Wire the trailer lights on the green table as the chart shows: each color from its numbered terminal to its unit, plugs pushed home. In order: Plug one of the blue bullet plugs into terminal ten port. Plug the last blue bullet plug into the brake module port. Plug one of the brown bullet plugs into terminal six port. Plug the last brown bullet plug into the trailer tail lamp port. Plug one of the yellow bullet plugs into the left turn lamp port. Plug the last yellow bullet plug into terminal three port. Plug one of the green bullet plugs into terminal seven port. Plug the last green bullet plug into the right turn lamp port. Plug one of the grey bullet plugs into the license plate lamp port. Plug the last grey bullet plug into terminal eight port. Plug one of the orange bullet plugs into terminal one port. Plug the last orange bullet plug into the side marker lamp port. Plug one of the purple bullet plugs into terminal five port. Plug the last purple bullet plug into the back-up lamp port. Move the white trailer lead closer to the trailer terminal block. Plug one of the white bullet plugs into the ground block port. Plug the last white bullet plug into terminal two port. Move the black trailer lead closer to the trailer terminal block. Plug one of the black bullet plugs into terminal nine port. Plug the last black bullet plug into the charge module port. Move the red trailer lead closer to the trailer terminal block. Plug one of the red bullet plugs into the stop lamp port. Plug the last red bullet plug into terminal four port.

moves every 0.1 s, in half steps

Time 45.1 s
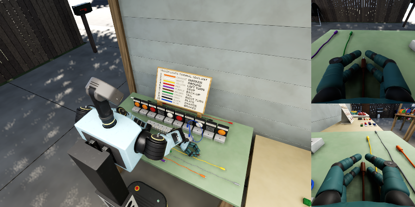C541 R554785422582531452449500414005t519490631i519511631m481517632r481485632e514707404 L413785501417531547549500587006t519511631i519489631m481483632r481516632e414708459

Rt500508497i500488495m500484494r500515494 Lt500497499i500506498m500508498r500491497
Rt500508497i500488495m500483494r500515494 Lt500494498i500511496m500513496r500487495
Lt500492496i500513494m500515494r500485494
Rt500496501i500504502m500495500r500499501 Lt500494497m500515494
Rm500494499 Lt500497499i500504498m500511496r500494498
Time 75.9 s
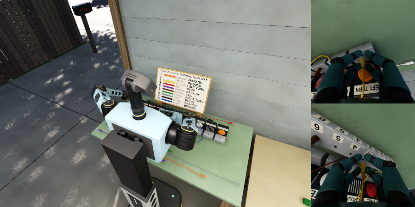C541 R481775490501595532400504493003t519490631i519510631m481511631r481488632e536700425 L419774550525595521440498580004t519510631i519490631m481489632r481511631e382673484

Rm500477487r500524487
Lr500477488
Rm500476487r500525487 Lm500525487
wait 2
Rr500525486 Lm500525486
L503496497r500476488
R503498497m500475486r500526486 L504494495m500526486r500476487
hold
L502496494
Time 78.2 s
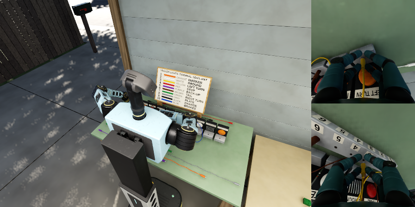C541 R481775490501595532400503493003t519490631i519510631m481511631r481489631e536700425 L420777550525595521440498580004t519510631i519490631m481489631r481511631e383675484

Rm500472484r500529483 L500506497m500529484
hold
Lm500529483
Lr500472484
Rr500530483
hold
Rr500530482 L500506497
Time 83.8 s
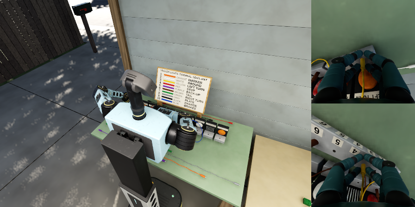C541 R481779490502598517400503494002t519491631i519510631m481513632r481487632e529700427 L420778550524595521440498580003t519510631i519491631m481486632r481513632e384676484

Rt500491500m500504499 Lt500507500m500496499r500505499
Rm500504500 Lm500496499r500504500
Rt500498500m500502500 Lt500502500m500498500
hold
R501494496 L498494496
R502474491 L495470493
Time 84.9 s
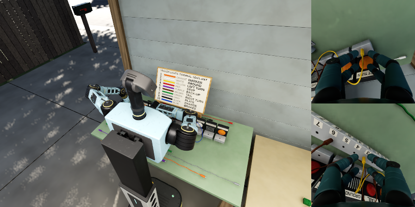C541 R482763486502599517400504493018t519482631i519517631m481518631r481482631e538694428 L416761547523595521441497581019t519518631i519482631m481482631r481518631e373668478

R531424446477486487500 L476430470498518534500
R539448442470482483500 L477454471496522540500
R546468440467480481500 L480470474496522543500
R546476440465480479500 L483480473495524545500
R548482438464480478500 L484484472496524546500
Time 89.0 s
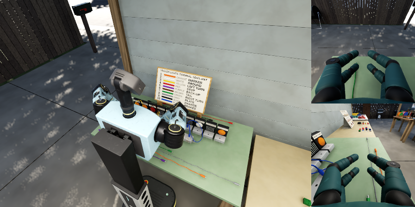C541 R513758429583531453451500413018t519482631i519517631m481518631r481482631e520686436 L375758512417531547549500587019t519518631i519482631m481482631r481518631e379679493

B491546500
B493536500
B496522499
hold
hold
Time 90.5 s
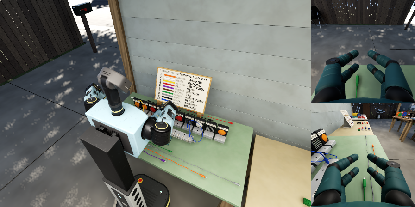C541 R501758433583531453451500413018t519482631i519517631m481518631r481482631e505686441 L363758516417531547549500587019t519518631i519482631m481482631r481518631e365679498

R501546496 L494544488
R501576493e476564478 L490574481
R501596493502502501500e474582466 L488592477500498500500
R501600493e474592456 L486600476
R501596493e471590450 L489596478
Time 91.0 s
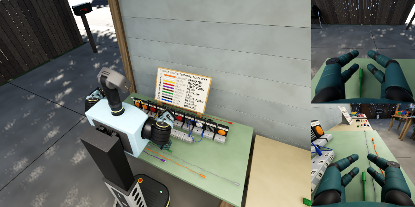C541 R501774432582530452449500414018t519482631i519517631m481518631r481482631e501698437 L360774513416530546548500588019t519518631i519482631m481482631r481518631e371689497

R499580494e473576454 L494580485
R499562494e474558459 L498560490
R500542497e481540469 L499540494
R501528496e486526479 L500526497
Re493516489 L501516498
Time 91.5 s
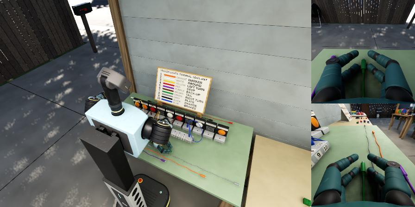C541 R501785432582530452449500414018t519482631i519517631m481517631r481482631e496710429 L360785511416530546548500588019t519518631i519482631m481482631r481518631e377698494

R500508497
R501506498t500504500i500495500m500496500r500504500 L501506498t500495500i500505500m500505500r500495500
hold
Rt500504500i500495500 Lt500495500i500505500m500505500
Rt500505500i500496500m500495500r500506500 Lt500496500i500505500m500506500r500493500
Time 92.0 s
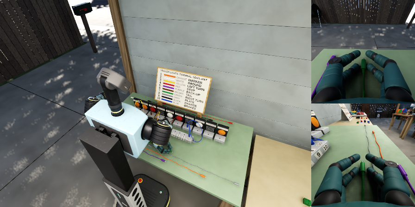C541 R501785432582531452450500413010t519486631i519513631m481517631r481482632e496711428 L360785511417530546548500588009t519513631i519487631m481482632r481517632e377698494

Ri500497500 Lm500507499r500493499
Rm500494500r500507499 Li500502499m500505498r500495498
Rt500499500m500498499r500505499 Lt500495498i500507497m500511496r500489496
Rt500503499i500494498m500492497r500509497 Lt500492497i500512495m500516494r500484494
Rt500506497i500489495m500487495r500514494 Lt500492496i500512494m500518493r500483493
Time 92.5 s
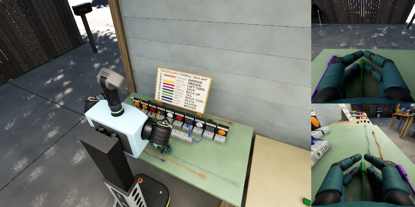C541 R501785432582531452450500413002t519490630i519508631m481516631r481484632e496711428 L359785511416530546548501588000t519507630i519494629m481484631r481509630e377698494

Rt500509496i500487494m500484494r500517493 Li500509496r500488495
Rt500506497 Lt500503501i500495502m500506499r500501501
Rr500510496 Lm500507500
Rt500505498 Lt500504502m500508500r500501502
R503500503 L503502503t500502501i500498501m500509499
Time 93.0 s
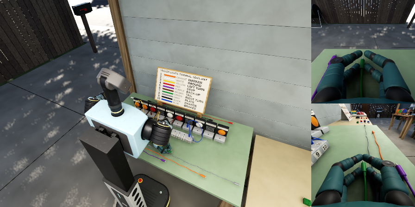C541 R501785431582531452450499414000t519493629i519505629m481514631r481490630e496711428 L360785511416530546548501588003t519510631i519490631m481485633r481511631e377698494

R503496503 L502496504m500510498
R503486503 L500488503m500511497
R502478501 L500480503m500512496
L500478497r500497499
Lm500509496r500495498
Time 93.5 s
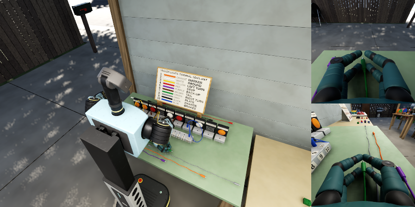C541 R501783432582531453450500413000t519493629i519505629m481513631r481489630e499709430 L360783512417531546548500587004t519510631i519490631m481490632r481515633e375696495

Lr500493497
R501498496t500502500i500496499m500491497r500506498 Lm500508496r500492497
Rt500499500i500501500m500496498r500502499 Lr500491496
Rt500499500 Lr500490496
Rm500495499 Lr500490496
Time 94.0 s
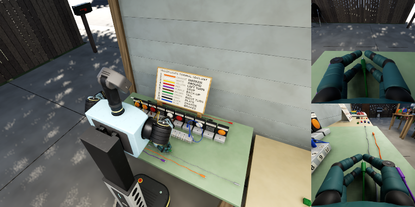C541 R501782432582531452450500413000t519492630i519506629m481513630r481488630e499709430 L360782511417531546548500588004t519510631i519490631m481490631r481514632e375696495

Rt500502500i500497499m500494498r500505498 Lm500508496r500489496
Rt500506498i500492497m500489496r500510496
Ri500490496m500487495r500512495 Lr500488495
R501502498t500503499i500495498m500492497r500508497 Lm500509496r500488495
R501508498t500500501i500499500m500496499r500503499 Lr500487495
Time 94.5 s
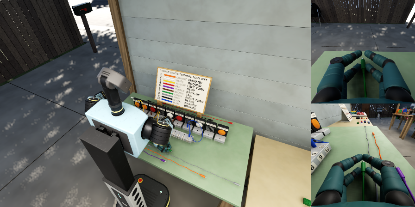C541 R501782432582531452450500413000t519493630i519505629m481512630r481488630e499709430 L360782511417531546548500588004t519510631i519490631m481489631r481513632e375696495

R503514497t500499500i500501500 Lm500510496r500487495
R503518497m500496499 Lr500487495
R501516498t500501500i500499500 Lm500511496r500487495
R501510498t500499500i500501500m500497499r500502499 Lr500486495
Rt500496501i500505501m500500499r500499500
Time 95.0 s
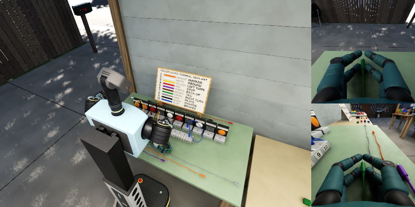C541 R501785432582531452450500414000t519491630i519507630m481513631r481487630e496710428 L360782511417531546548500588004t519510631i519490631m481488632r481512632e375696495

Rt500494501i500508501m500502500r500498501 Lm500512495r500486494
R501502498500500500500 Lm500513495r500486494
Ri500505501
Rm500502501r500498501 Lm500514494r500485494
hold
Lm500515494
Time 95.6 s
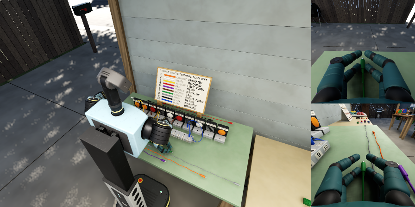C541 R501785432582530452450500414012t519486631i519514631m481514631r481486631e496711428 L360782511417531546548500588004t519510631i519490631m481488632r481511632e375696495

R501504496m500502501 Lr500485493
Rt500504500i500496500r500499501 Lm500515493r500484493
R503506497t500504499i500494498m500496499r500505499 Lm500516493
Rt500507497i500490496m500491497r500510496
Rt500507497i500488495m500487495r500513495 Lm500517493
Rt500505497i500491496r500513494
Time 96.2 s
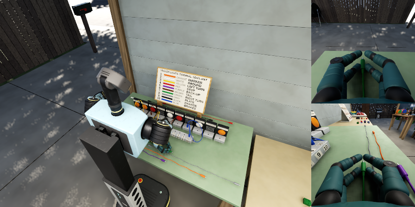C541 R501785432582530452450500414000t519492629i519506629m481513631r481488630e496711428 L360782511417531546548500588004t519510631i519490631m481488632r481511632e375696495

Rt500504498i500493497m500487495r500513495 Lm500517492r500483492
Lm500518492
Rt500504499
Rm500486495
Lm500519491
Lr500482491
hold
Rt500498501i500502501m500495499r500504499 Lm500520491
Ri500503501
Lm500520490r500481491
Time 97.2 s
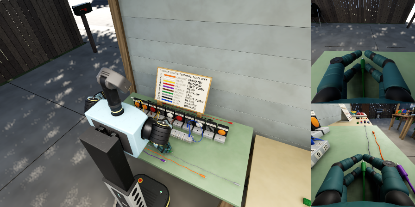C541 R501785432582530452450500414000t519491630i519507629m481513631r481489631e496711428 L360782511417531546548500588004t519510631i519490631m481488632r481511631e375696495

Rt500501500i500499500m500493498r500506498 Lm500521490
R503506497t500504498i500493497m500488495r500511495
Rt500505498i500492497m500486495r500513495
Ri500493497 Lm500522489r500480490
Rt500498501i500502501m500495499r500504499
R503504497
R503500497t500499500m500495498 Lm500523489
R503494497t500501499i500499499m500493497r500506497
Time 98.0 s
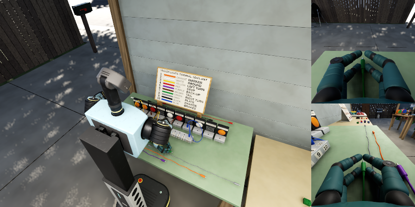C541 R501785432582530452450500414000t519491630i519507629m481513631r481488631e496711428 L360782511417531546548500588004t519510631i519490631m481488632r481511632e375696495

R503486497t500505498i500494497m500488495r500511495 Lm500523488
R503478497i500492496m500486494r500513494 Lr500479489
Ri500493497r500513495 Lm500524488
R500488497t500498501i500502501m500495499r500504499
Lr500478489
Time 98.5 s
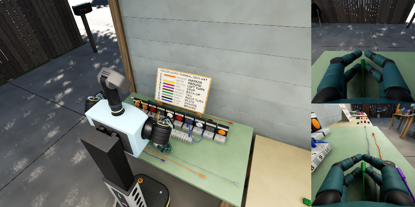C541 R501782432582531452450500413000t519492630i519506629m481513631r481488631e499709430 L360782511417531546548500588004t519510631i519490631m481488632r481512632e375696495

hold
Rt500501499i500499499m500493497r500507497 Lm500524487
Rt500504498i500494497m500488495r500512495 Lm500525487
R501504498m500489495r500511495 Lr500477488
R503510497t500504499i500494498m500488495r500513495
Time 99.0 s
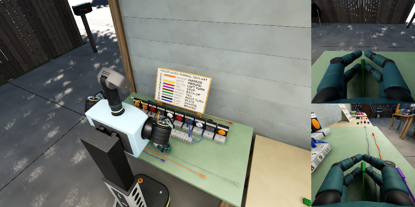C541 R501782432582531452450500414000t519492629i519505628m481512631r481488631e499709430 L360782511417531546548500588004t519510631i519490631m481489632r481512632e375696495

R503514497t500499500i500502501m500496498r500505498
R501514498 Lm500525486
R501510498t500498501i500503501r500504499 Lm500526486r500476487
Rt500496501i500505501m500499499r500500499
Rt500492501i500509502m500503500r500496500
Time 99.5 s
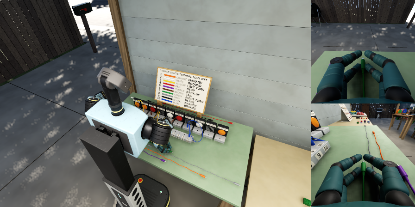C541 R501785432582531452450500414003t519489630i519509630m481514631r481487631e497710429 L360782511417531546548500588004t519510631i519490631m481489632r481511632e375696495

Rt500492501i500509502m500504500r500495500
Ri500507501m500504500r500495500 Lr500475487
Lm500527485
R500490497m500501500r500499500
R498468499e516474521 Lr500475486
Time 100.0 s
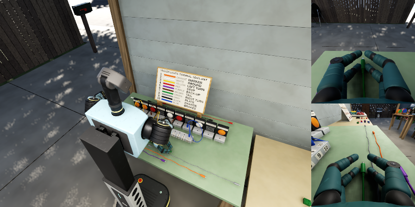C541 R501784432582531452450500414018t519483631i519517631m481518631r481482631e497710429 L360782511417531546548500588004t519510631i519490631m481489632r481511632e375696495

R497452500e522458530
R496448502e518452535 Lr500474486
R494458501e508464525 Lm500528485
R496474499 Lm500528484
hold
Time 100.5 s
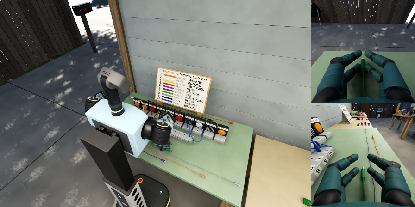C541 R500776433582531453450500413019t519482631i519517631m481518631r481483631e501703434 L360782511417531546548500588004t519510631i519490631m481489631r481511632e375696495

Lr500473485
hold
Lm500529484
R501504496
R504520495500498500500 Lm500529483
R507540495 Lr500472484
R507548495e480540474
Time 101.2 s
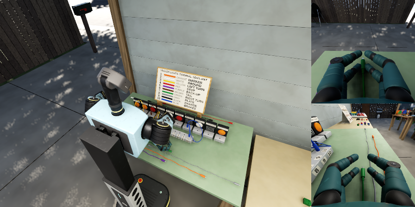C541 R501778432583530452450500413019t519482631i519517631m481518631r481483631e499704433 L360782511417531546548500587004t519510631i519490631m481489631r481511632e375696495

R505548497e482544468
R503538497e486536470 Lm500530483
R503528497e488524477
Re493514487 Lm500530482r500471483
hold
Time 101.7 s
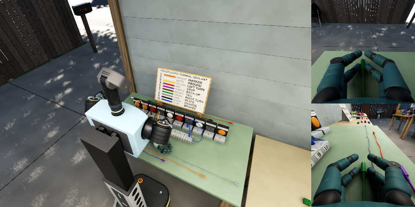C541 R501785432583530453450500413019t519482631i519517631m481517631r481482631e496711428 L360782511417531546548500588004t519510631i519490631m481489631r481511632e375696495

Rt500505500i500495500m500496500r500504500
hold
Rt500505500r500505500
Rt500504500i500495500m500495500r500506500 Lm500531482r500470483
Ri500497500m500494500 Lm500531481r500470482
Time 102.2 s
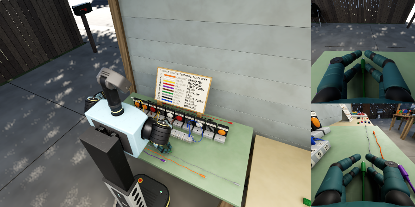C541 R501785432583530453451500413008t519488631i519512631m481517632r481483632e496711428 L360782511417531546548500588004t519510631i519490631m481489631r481511632e375696495

Rm500499499r500507499
Rt500503499i500496498m500493497r500508497
Rt500506497i500491496m500488495r500513495
Rt500508496i500488495m500483494r500517493 Lr500469482
hold
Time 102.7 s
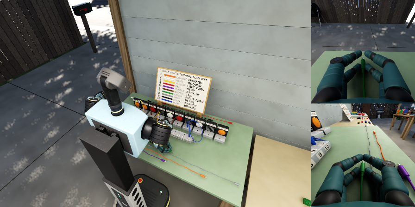C541 R502785432583530453451501413000t519493629i519505629m481510629r481485631e496711428 L360782511417531546548500588004t519510631i519490631m481489631r481511632e375696495

Rt500505498 Lm500532480r500469481
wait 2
R499502494 Lr500468481
R499496494
R499488494 Lr500468480
R501480496e514480514
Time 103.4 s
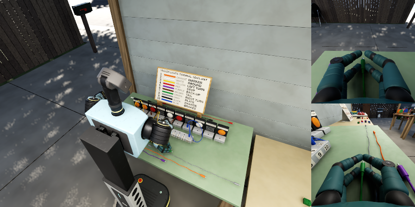C541 R501785432583531453451500413000t519493629i519505629m481510630r481486631e497711428 L360782511417531546548500588004t519510631i519490631m481489631r481511631e375696495

R501480496 Lm500533479
R500488497
Lr500467480
hold
Rt500500501i500501500m500498499r500505498 Lr500467479
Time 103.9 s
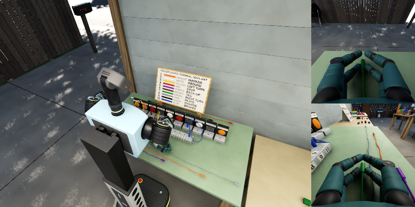C541 R501782432583531453451500413000t519493629i519505629m481511630r481487631e498708430 L360782511417531546548500588004t519510631i519490631m481489631r481511631e375696495

Rt500499500
R503504497t500499500 Lm500534478
R503510497m500497499
R503514497502500501500t500504499i500495498m500492497r500510496 Lr500466479
R501516498t500506497i500491496m500488495r500513494
